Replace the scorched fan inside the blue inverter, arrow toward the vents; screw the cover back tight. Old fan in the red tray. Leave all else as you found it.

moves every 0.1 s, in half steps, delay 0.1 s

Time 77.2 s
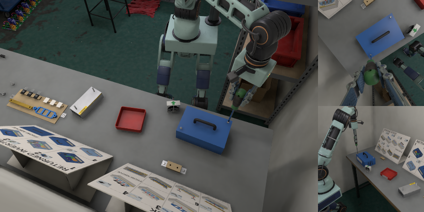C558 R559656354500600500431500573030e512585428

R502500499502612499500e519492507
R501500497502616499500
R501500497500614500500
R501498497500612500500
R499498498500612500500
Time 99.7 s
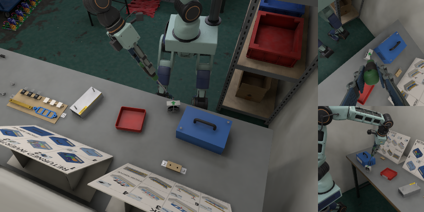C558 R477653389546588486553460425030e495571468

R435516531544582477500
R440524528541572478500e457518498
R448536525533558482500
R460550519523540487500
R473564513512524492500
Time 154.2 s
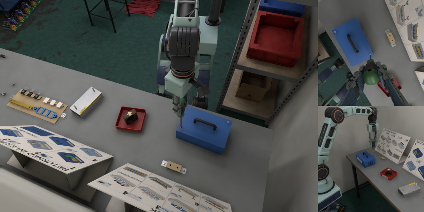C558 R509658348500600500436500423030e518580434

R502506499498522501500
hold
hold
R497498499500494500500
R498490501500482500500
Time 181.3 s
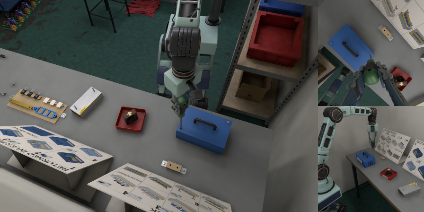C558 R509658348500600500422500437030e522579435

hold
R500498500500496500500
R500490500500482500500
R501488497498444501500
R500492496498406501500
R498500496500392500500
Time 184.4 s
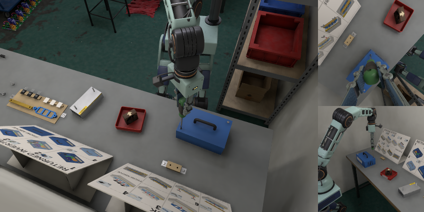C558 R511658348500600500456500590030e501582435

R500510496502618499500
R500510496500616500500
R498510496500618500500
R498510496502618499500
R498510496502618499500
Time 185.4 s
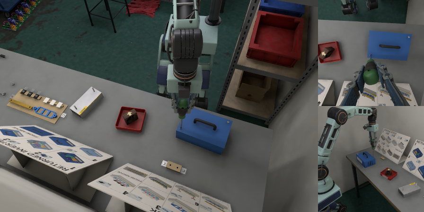C558 R510658346500600500598500483030e512580434

R496510502501618497500e516500501
R499510503501620497500e518498500
R499510503502618499500e518498500
R501510502502620499500e518498500
R499510503501620497500
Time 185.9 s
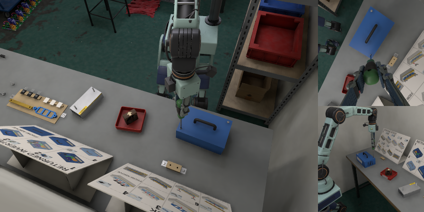C558 R509658347500600500530500405030e517580434

R501510502501620497500
R501510502502624499500
R503510501500616500500
R501510502500574500500
R500510500
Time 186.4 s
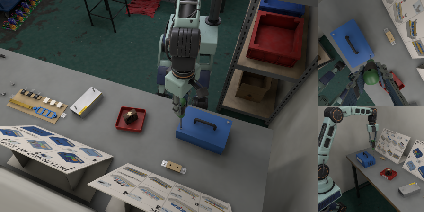C558 R509658348500600500431500427030e521579434

R499510498500512500500
hold
hold
R499504498500494500500
R499498498500482500500
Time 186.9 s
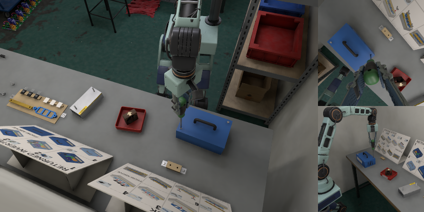C558 R509658348500600500424500435030e522579434

R499486498500486500500
R502472499500488500500
R507466501498456501500
R513466500498418501500
R516464501500402500500
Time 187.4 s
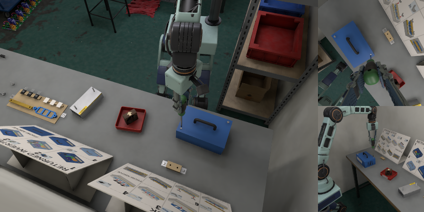C558 R510654348500600500441500419030e521579435

R518466500500400500500
R523472502500398500500
R527480505500400500500
R533488504500398500500
R537494504500398500500
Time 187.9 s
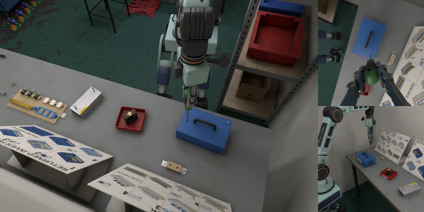C558 R516646348500600500531500405030e519578436

R540498505500400500500
R541500507500398500500
R541500507500398500500
R539500508500398500500
R540500510500398500500
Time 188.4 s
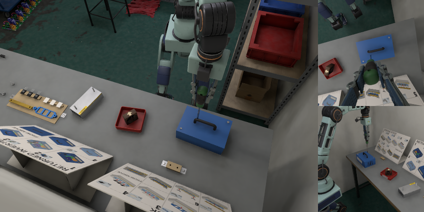C558 R527645350500600500596500473030e519578437

R540500510500400500500e493500503
R540500510500400500500
R539500508500398500500
R540500510500400500500
R538500511499400498500
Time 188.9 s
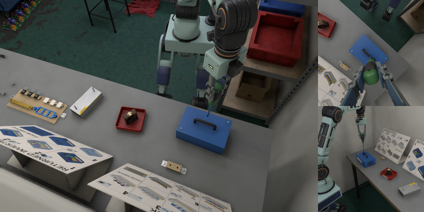C558 R538645352500600500577500564030e519577438

R538500511499398498500
R538500511500398500500
R538502511498398501500
R536504510498396501500
R531510510500398500500
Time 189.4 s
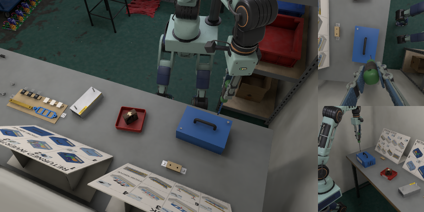C558 R549645355500600500491500600030e518578438

R528518509500400500500
R528522507499398498500e483508488
R525524506499398498500
R522528505500398500500
R523526507500406500500
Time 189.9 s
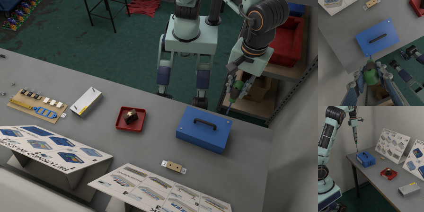C558 R556650357500600500412500548030e515579435

R515514504500444500500
R504504500499480498500
hold
R498500501500500500500
R499500498
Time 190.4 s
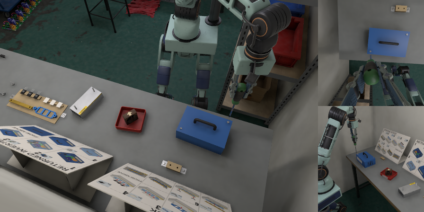C558 R559654358501600500400501505030e513581433

R498504486
R494510474
R495518480
R497520495500508500500
R501512502498548501500
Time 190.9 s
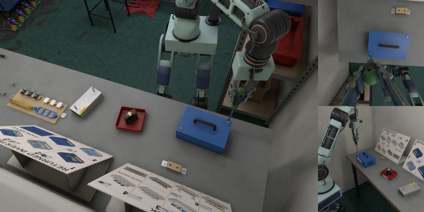C558 R559656354500600501400500505030e514584429

R503504501500594500500
R504504498503614501500
R505504497503618501500
R504504498501618502500
R503504496500620500500
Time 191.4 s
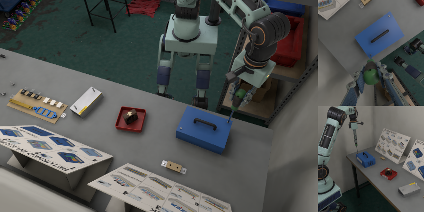C558 R559657354500600500434500575030e518581432

R502504495502618499500
R502502495502618499500
R501504497501614502500
R501506497500614500500
R498506496502612499500
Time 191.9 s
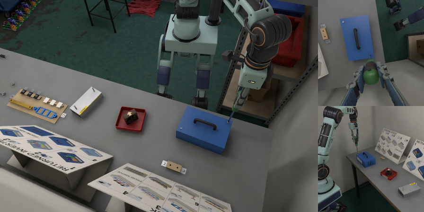C558 R560658353500600500539500592030e525580433

R498506496502610499500
R498506496502612499500
R497506499502612499500
R497506499502610499500
R498506501500610500500
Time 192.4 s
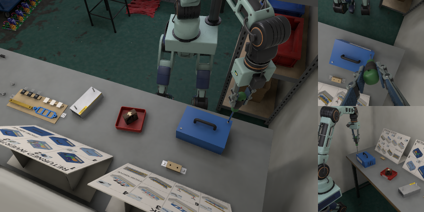C558 R559658352500600500600500510030e529579435

R498506501500612500500
R498506501502612499500
R498506501502610499500e508500503
R499506503502612499500
R499506503500614500500
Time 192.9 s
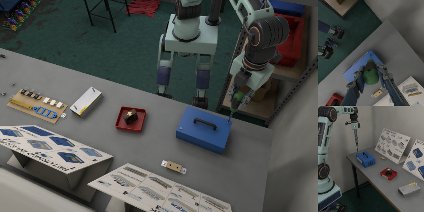C558 R558658352500600500558500418030e533579436

R500506504500612500500
R502506504500610500500
R502506504500604500500
R501506502500564500500
hold
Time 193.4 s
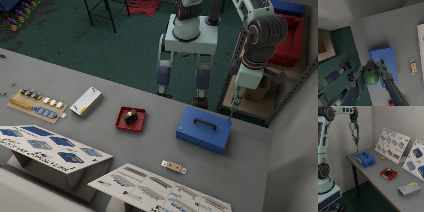C558 R558658353500600500458500409030e537578438

R502506499500504500500
R502506499500500500500
hold
R499504498
R499496498500492500500
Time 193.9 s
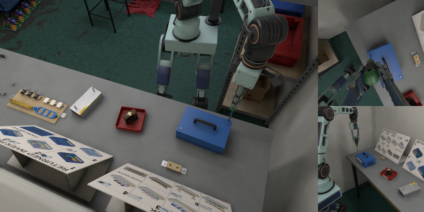C558 R558658354500600500449500414030e538578439

R497490499500480500500
R497488499500442500500
R499494498500406500500
R501500497500390500500
R503500496500384500500
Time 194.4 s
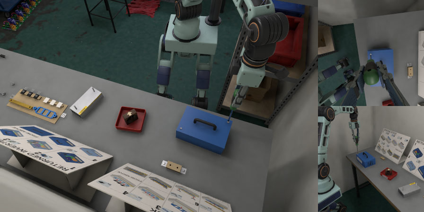C558 R557656353500600500487500401030e536578438

R503500496498386501500
R503500496498386501500
R504498498500386500500
R504500498500386500500
R504500498500388500500
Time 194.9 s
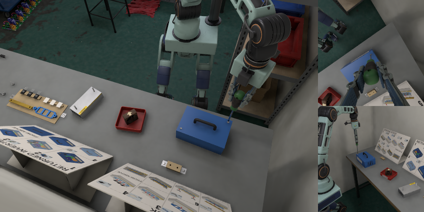C558 R558656352500600500583500444030e532579436

R504500500500386500500
R503500501500386500500
R504502503500384500500
R502500504500386500500
R502500504500388500500e477504493
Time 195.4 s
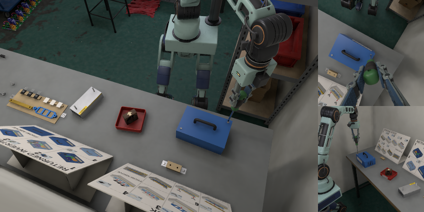C558 R559656352500600500588500547030e528580434

R502500504500384500500
R502500504498384501500
R502500504498388501500
R499498503500388500500
R497500504500384500500
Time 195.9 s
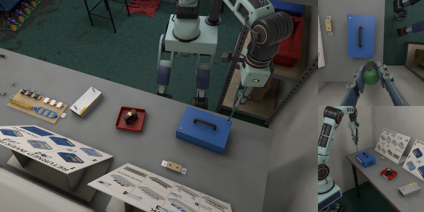C558 R560656353499600500500500600030e523580433

R497500504500384500500
R499500503500384500500
R498500501500392500500
R497500499500432500500
R498500501
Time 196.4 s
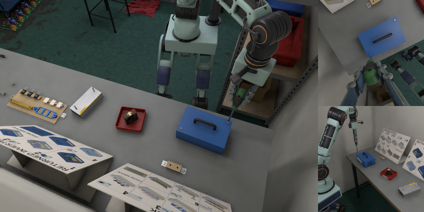C558 R559656354500600500412500547030e517582431

hold
hold
R500500500500500500500
R503502501
R503506501
R502510499500508500500
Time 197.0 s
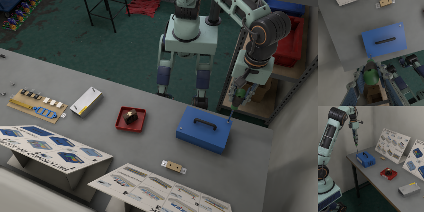C558 R559657354500600500408500539030e517582431

R502510499500548500500
R502508499500592500500
R503506496500612500500
R501506497502618499500
R501506497502616499500
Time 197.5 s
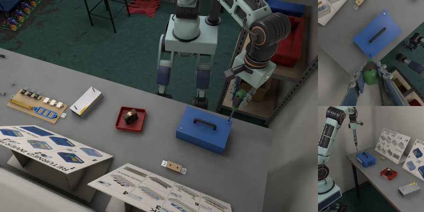C558 R560658354500600500444500583030e520581432

R501506497503618501500
R500506496503616501500
R498506496503616501500
R499506498503618501500
R497506499503618501500
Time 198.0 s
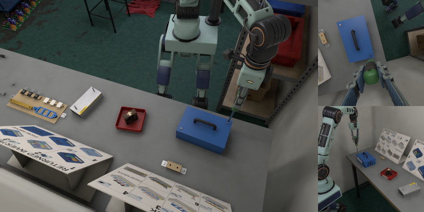C558 R559658353501600500548500588030e525580434

R497506499503616501500e512498503
R496506500503616501500
R496506500503618501500
R496506502502618499500
R496506502502618499500
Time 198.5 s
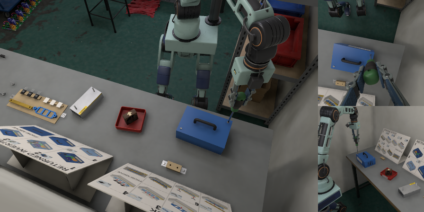C558 R559658352500600499600500497030e530579435

R496506502503618501500
R499506503503616501500
R497506504502616499500
R497506504502616499500
R499506503502618499500
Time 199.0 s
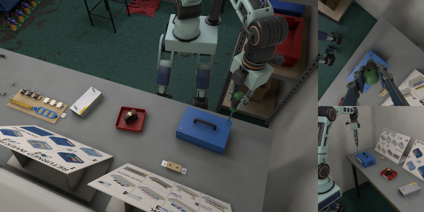C558 R557658353500600499542499409030e534578437

R500506504503618501500
R500506504503608501500
R501506502500566500500
R500506500501524502500
hold
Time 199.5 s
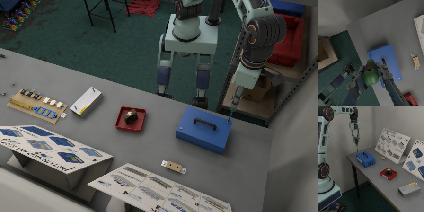C558 R557658354500600500451500413030e538578439

hold
R500498500500496500500
R502490499500482500500
R501488497498444501500
R501494497498406501500
